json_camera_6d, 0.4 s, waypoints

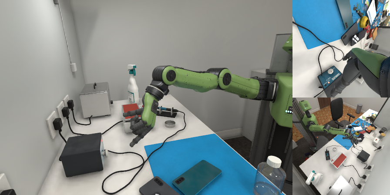R -60 108 560, -81 51 28, 27 75 -60, 72, tips 15 -12 123, 15 106 124, 6 43 74, -10 40 66. Camera 411, -6 -94 -33
{"arm": {"position": [-0.060, 0.108, 0.560], "rotation": [0.518, 0.412, 0.750, 0.268, 0.754, -0.600], "gripper": 0.072, "thumb": [0.015, -0.012, 0.123], "index": [0.015, 0.106, 0.124], "middle": [0.006, 0.043, 0.074], "ring": [-0.010, 0.040, 0.066]}}

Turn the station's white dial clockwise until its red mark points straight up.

{"arm": {"position": [-0.055, 0.102, 0.559], "rotation": [0.535, 0.398, 0.745, 0.279, 0.749, -0.601], "gripper": 0.071, "thumb": [0.015, -0.012, 0.123], "index": [0.015, 0.105, 0.124], "middle": [0.006, 0.043, 0.074], "ring": [-0.010, 0.040, 0.066]}}
